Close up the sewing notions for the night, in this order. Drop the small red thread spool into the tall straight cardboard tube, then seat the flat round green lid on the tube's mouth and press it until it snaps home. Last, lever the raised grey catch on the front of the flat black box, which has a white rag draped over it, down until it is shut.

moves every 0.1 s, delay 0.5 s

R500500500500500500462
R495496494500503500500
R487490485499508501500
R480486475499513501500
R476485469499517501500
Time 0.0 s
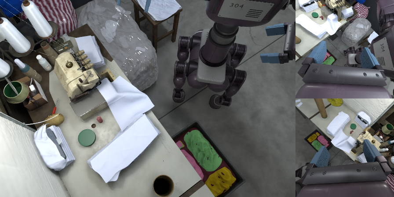C568 R484661406476560424404475510094e461689499 L593651356422556530532493595094e685691342

R475486465498519502500
R476488464498520502500
R479492465498520502500
R481496467497520502500
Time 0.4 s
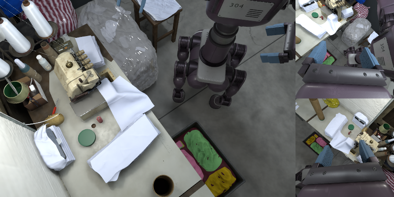C568 R479658401468559426405474520060e459682495 L593651356422556530532493595094e685691342

R485499471496519502500
R489500478495519501500
R491502482495519501500
R492503483495519501500
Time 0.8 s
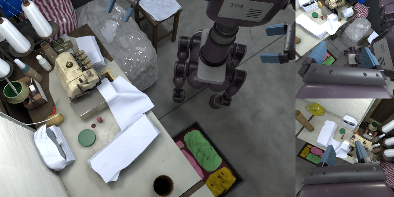C568 R469653386448557437415473546056e457665484 L593651356422556530532493595094e685691342

R493504483495519501500
R493505483495519501500
R494506484495519501500
R495506484495518501500
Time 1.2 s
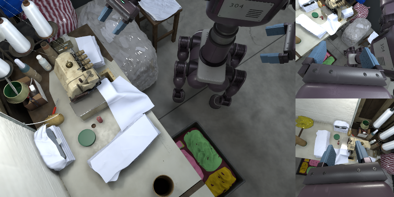C568 R463653376431553450432475569056e457652473 L593651356422556530532493595094e685691342

R495507483495518501500
R495508483495519501500e512483467
R496510483495519501500
R497511483495518501500
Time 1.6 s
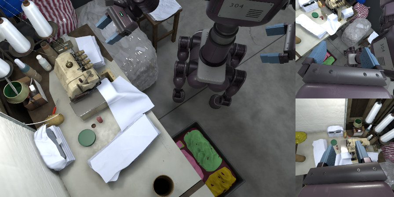C568 R460655369419549468454480586056e461641462 L593651356422556530532493595094e685691342

R498509484496516500500
R499508487496514500500e515489472
R499507490497511500500e514490477
R499505492498508501500
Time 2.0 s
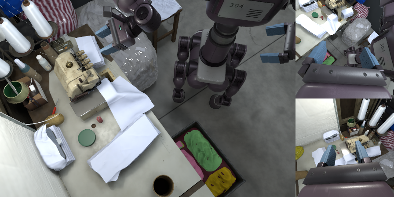C568 R458659362412546488479486597056e466634448 L593651356422556530532493595094e685691342

R500504495499505500500
R500502498
hold
hold
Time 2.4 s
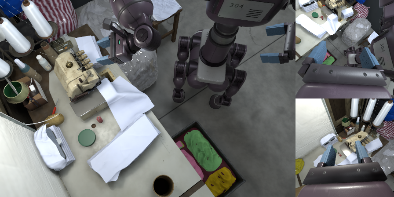C568 R457662356411545504500492600056e472629436 L593651356422556530532493595094e685690342

hold
R500503499 L500503499
R499510498e503499497 L499509498501500500500e504505496
R499518497501500500500e504503495 L499517497e505511491
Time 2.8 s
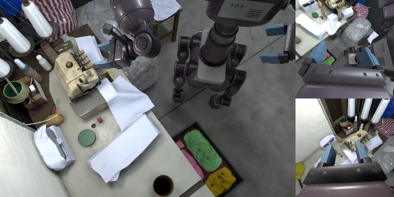C568 R457663355411545508505492600056e473628433 L593651356422556530532493595094e685691342

R500524496e500512494 L500524495501500500500e505519487
R500528496501500500500e496518493 L500528495501500500500e504523486
R499529499501500500500e494521493 L499529498501500500500e504525486
R499526500e492524494 L500525499e502523485
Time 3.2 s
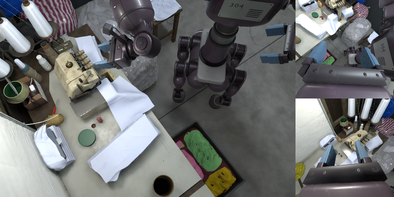C568 R457666355411545508505492600056e474628433 L593654356423555530532492595094e686691342

R499523499e489528495 L500522498e500521483
R499522499e486532496 L500521499e498521482
R499522500501501500500e485534496 L500522500501500500500e497522482
R498526502503501500500e486535494 L500521501e497521482
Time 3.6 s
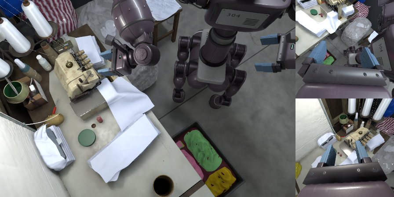C568 R456677354411545508505490599056e473635430 L592664354423555531532491594094e688701337

R494543504508502500500e489532490 L500521500e497520481
R490565509514504500500e494528484 L500521500e496520481
R490569512517504500500e496526482 L500520501e495519480
R490566517518505501500e495527483 L501519502e494518480
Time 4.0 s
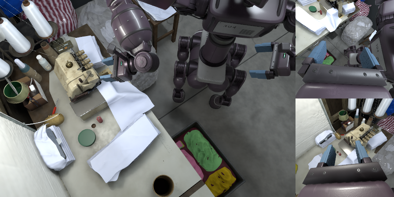C568 R456687353411545509505490599056e467648428 L592674354423555531531490594094e688710329

R490555519516505501500e492531488 L501518503499501500500e494516480
R495532511508503501500e493527496 L501517504498501500500e493515480
R504496495495499500500e501512507 L500513504e492511480
R513457486481496500500e507497521 L502507505499500500500e494504485
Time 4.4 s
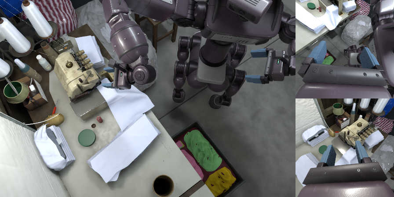C568 R453711356412543520508473596056e464660423 L592683354423555531531490594094e686719321

R519420485468494500500e507489537 L502501505499500501500
R518415491468494500500e505489539 L501498504
R513440497478495500500e501495526 L500499502499500500500
Re499501510
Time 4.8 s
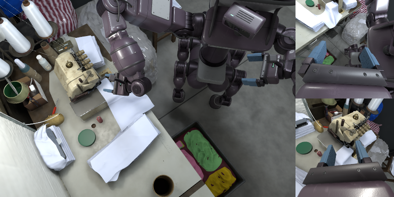C568 R452726359412539527511462592056e461671419 L593690355423556531532492594094e683725313

hold
hold
R500499501499501500500
R498501501
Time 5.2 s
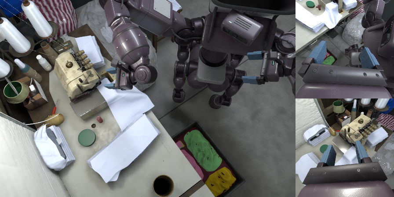C568 R457701356411545508505493600056e463668430 L593689357422556530532494595094e682724311

R495506499499501499500
R493508500499502498500e496506501
R491508502499503497500e494509501
R489510502498504497500e494510501
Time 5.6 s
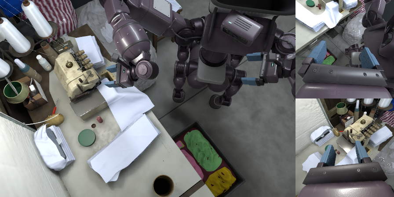C568 R457702356411545508505493600056e463668430 L593690357422556530532494595094e682724311

R488514501498505496500e493511500
R487516501498505496500e493513500
R486517501498505495500e492514500
R486521501498505495500e491516499
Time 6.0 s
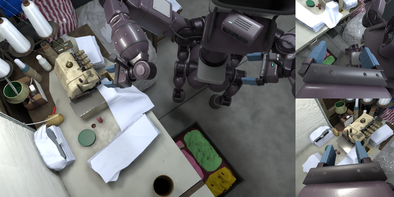C568 R454704356412547510508494600056e462670431 L593690356422556530532494595094e682724311

R486523499498506495500e491517498
R487525498498506495500e491518496
R488527497498506494500e491518495
R489528496498505495500e492518493
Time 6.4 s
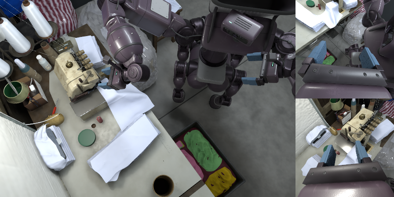C568 R448712356417554515516497599056e459676431 L593690356422556530532494595094e682724311

R491528495498505495500e492520491
R492530492499505495500e493519489
R494530490500505496500e494517487
R496529491500504496500e495516485
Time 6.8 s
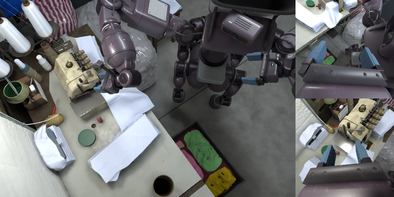C568 R443721356422560519523498597056e455683430 L593690356422556530532493595094e682724311

R498527490500504497500
R499526488500503498500
R500527487501503499500
R501524486
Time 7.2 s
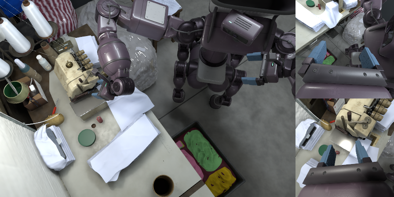C568 R440733353428565524530498595056e452691425 L593690356422556530532493595094e682725311

R502520487500502500500e500506481 Le501500500
R502516488500502501500e503502481
R502515486500502502500e502501479
R502515486501501502500e503500479 Le502500501
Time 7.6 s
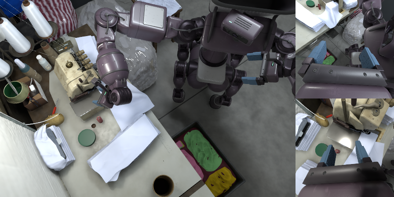C568 R439744348432567528535496594056e451696418 L593690356422556530532493595094e682725311

R501512489501501503500e502500482
R501506489500501503500e503498483
R500505490501500503500e503497486
R499503492500500504500e503496488
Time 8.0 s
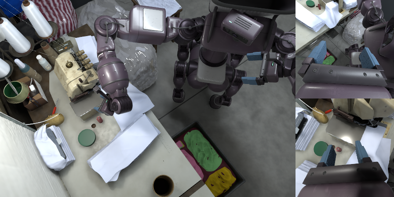C568 R440751342431566530537497593056e451698410 L593690356422556530532494595094e683724312

R499502493500500504500e504496487
R499501493500500503500e503496491
R499500494500500503500e503496491
R499500496500501503500e503497492
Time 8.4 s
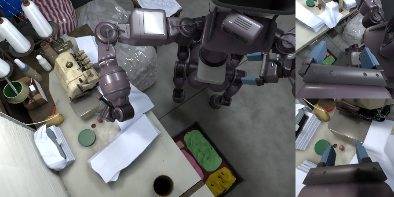C568 R440755338429562532538497592056e452698403 L593690356422556530532494595094e683724311

R499499496e502497495
R499499497500500501500e502498495
hold
hold
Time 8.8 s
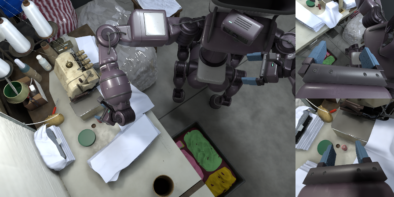C568 R439755335426559532539499592056e454696399 L593690356422556530532494595094e683724311

hold
hold
R496514501500500500490
R491529502
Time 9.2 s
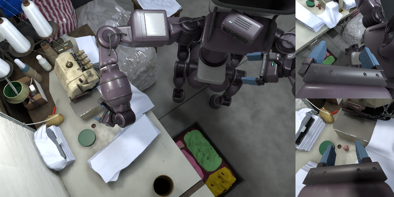C568 R439755334425558532539500592056e455695397 L593690356422556530532494595094e683724311

R487543503500500501500
R485546503
R485543504
R486536504e502509490
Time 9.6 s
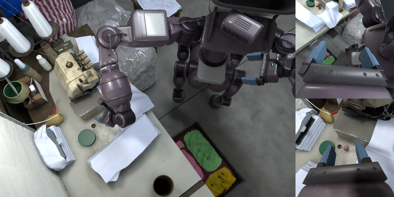C568 R438759334425558532539500592056e455695397 L593690356422556530532494595094e683724311

R489527504
R492518503
R495510502
hold
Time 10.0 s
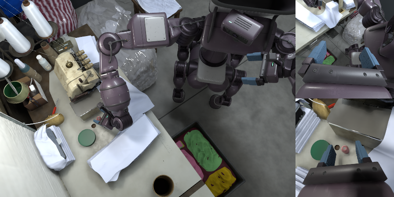C568 R432777336424557532539500592056e455701392 L593690356422556530532494595094e683724311

hold
R500500500500500500473
hold
hold
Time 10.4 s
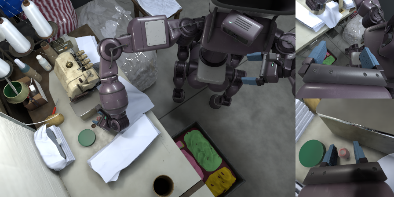C568 R429784337424557532539500592046e455704390 L593690356422556530532494595094e683724311

hold
hold
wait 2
R500500500500500500493
R500500500500500500504
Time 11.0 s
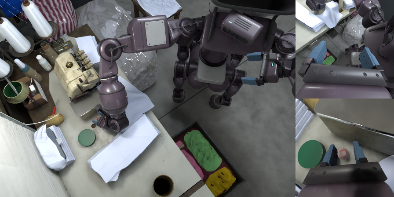C568 R429784337424557532539500592026e455704390 L593690356422556530532493595094e683724311

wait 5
R502485497500498500500
R504470494500496500500
R507456491500495500500
R510452488500495500500
R514450484500495500500e501484506
R516451482501494500500
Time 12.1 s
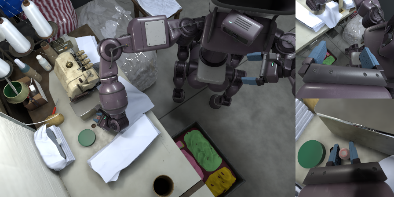C568 R429783337424557532539500592025e455703391 L593690356422556530532493595094e683724311

R518454481500491500500
R517461482500488500500
R518465480500485501500
R520467479500483501500
